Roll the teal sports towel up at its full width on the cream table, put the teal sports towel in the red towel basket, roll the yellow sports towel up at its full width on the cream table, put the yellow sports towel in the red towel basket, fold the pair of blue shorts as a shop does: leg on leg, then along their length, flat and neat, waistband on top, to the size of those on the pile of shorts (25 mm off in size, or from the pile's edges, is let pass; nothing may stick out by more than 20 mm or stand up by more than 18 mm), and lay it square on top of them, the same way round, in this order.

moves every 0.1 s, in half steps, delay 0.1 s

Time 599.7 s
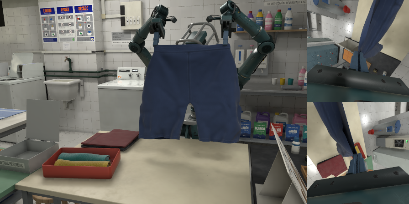C513 R499511591482581444476441423002e470509672 L578511566482581444524559577004e645511617

hold
hold
hold
hold
hold
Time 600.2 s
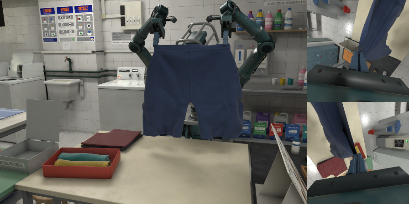C513 R499511591482581444476441423002e470509672 L578511566482581444524559577004e645511617

hold
hold
hold
hold
hold
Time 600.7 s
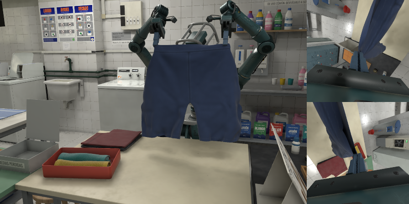C513 R499511591482581444476441423002e470509672 L578511566482581444524559577004e645511617

hold
hold
hold
hold
hold
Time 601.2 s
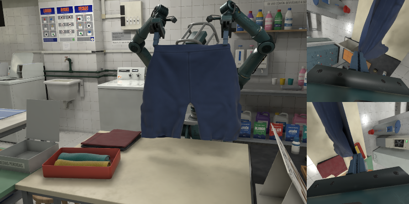C513 R499511591482581444476441423002e470509672 L578511566482581444524559577004e645511617

hold
hold
hold
hold
hold
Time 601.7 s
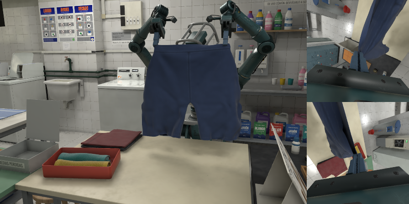C513 R499511591482581444476441423002e470509672 L578511566482581444524559577004e645511617

hold
hold
hold
hold
hold
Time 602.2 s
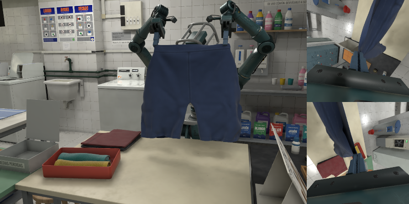C513 R499511591482581444476441423002e470509672 L578511566482581444524559577004e645511617

hold
hold
hold
hold
hold
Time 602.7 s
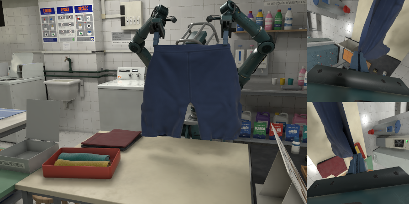C513 R499511591482581444476441423002e470509672 L578511566482581444524559577004e645511617

hold
hold
hold
R505502517502500500500 L505502515
R510506533 L510504533502500500500
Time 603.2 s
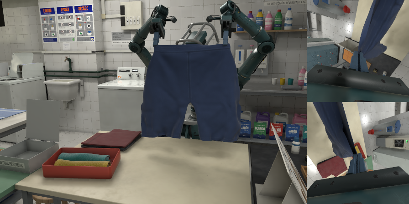C513 R499511591482581444476441423002e470509672 L578511567482581444524559577004e645511617

R511506543502500500500 L513506542504500499500
R511506541504500499500 L513506542504500497500
R510506539506500499500 L512508538504500497500
R510506539 L512506538
R511506541504500497500e492498524 L510506539504500499500
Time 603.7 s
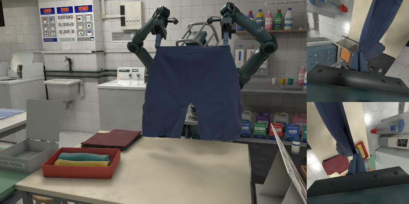C513 R502513602483583447475444421002e467509677 L581513578483583447525556579004e651511619

R511506541504500497500 L511506541504500499500
R511508541504500499500 L512508538504500497500e515498516
R510508539504500499500 L512506538504500497500e515498516
R511506541504500499500 L512506538504500499500e514498514
R511506541504500497500 L512506538504500499500
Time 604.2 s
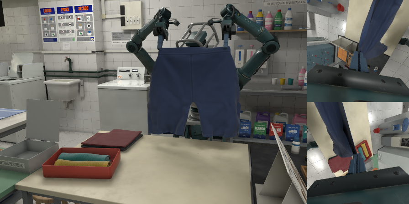C513 R505515612484584449475446420002e465509682 L584515587484585449525553581004e654511622

R510508539504500499500 L512508538504500499500
R510508539506500499500 L510506539504500497500
R511506541 L510506539504500497500
R511506541504500499500 L513506540504500499500
R510506539504500499500e497500521 L512506538504502499500
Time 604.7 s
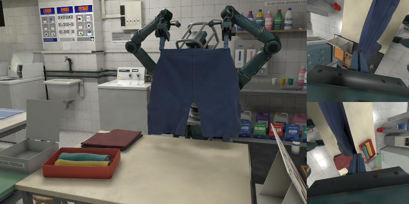C513 R508517623484586452474450418002e463510687 L587517598485586452526550583004e658512624

R510506539506500499500e497498521 L512506538504502497500
R511506541e495500519 L512508538504500497500
R509508539504500497500e495502517 L510508539504500499500
R507512531504500497500 L509510531504500499500
R506514521504500499500 L508512521504500497500
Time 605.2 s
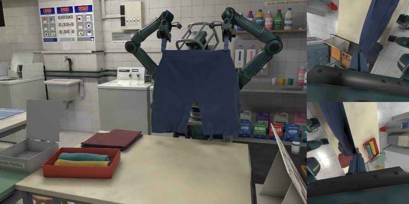C513 R510519632486588455473453416002e462510691 L590519607485588455527548584004e661512627

R505516515504500499500 L507516515504500497500
R505514515504500499500 L507516515e509502507
R507514517504500499500 L505516515504500499500e510502509
R507514515 L505516515
R504516510502500500500 L504516510
